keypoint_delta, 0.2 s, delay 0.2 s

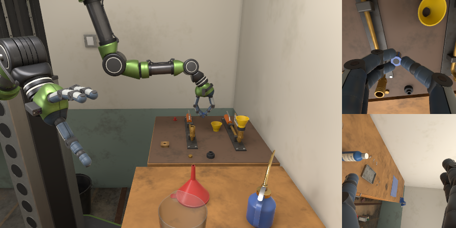R -163 198 414, 76 24 -60, 19 -97 -15, 126, tips 0 -75 146, 12 74 147, -12 74 147. L 157 452 1129, 1 100 1, 97 -1 -24, 7, tips 0 11 145, 12 -13 146, -12 -13 147. Base. Camera 582, 0 38 93, 100 1 0

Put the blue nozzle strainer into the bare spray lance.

R500500500501500501501500500t500500500i500500500m500500500 L450480413490499496506499502t500493497i500507497m500506498 B500500500
